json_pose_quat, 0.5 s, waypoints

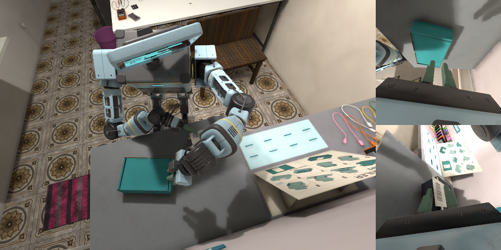R 392 192 82, 33 91 -23, 37 10 92, 28. L 628 101 194, 2 -54 -84, 100 -2 3, 18. Base. Camera 788 196 862, -49 -4 -87, -2 100 -4
{"right": {"position": [0.392, 0.192, 0.082], "rotation": [0.010, 0.255, 0.743, 0.619], "gripper": 0.028}, "left": {"position": [0.628, 0.101, 0.194], "rotation": [0.208, 0.689, 0.668, -0.189], "gripper": 0.018}, "base": [0.000, 0.000, 0.000]}

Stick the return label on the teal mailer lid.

{"right": {"position": [0.392, 0.192, 0.090], "gripper": 0.000}}
